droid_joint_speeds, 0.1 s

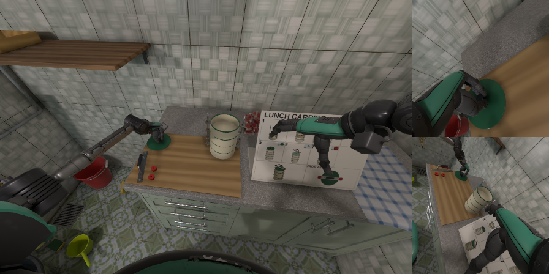R joints 139 81 -139 133 -90 48 -172, 376 -198 1182, 0 0 -100, 73 68 0, 96, tips 15 -33 109, 21 126 110, 3 127 111, -13 127 108, -30 122 87. L joints 35 41 -40 71 39 -48 24, 589 329 943, 1 -2 -100, -100 -6 -1, 10, tips 16 -32 124, 23 -52 124, 6 -63 125, -9 -40 58, -21 -40 53. Torso joints 444. Base. Head 8 45. Camera 81 12 1506, 70 10 -71, 14 -99 0

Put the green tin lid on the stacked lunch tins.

[0.00, 0.00, 0.00, 0.00, 0.00, 0.00, 0.00, 0.00, 0.000, 0.000, 0.000, 0.000, 0.000, 0.000, 0.000, 0.000, 0.000, 0.000, 0.000, 0.000, 0.000, 0.000, 0.000, 0.00, 0.00, 0.00, 0.00, 0.00, 0.00, 0.00, 1.00, 0.000, -0.012, -0.003, 0.000, 0.000, 0.000, 0.001, 0.010, -0.005, -0.005, -0.008, -0.010, 0.000, 0.000, 0.000, 0.000, 0.000, 0.000, 0.00, 0.00, 0.00]
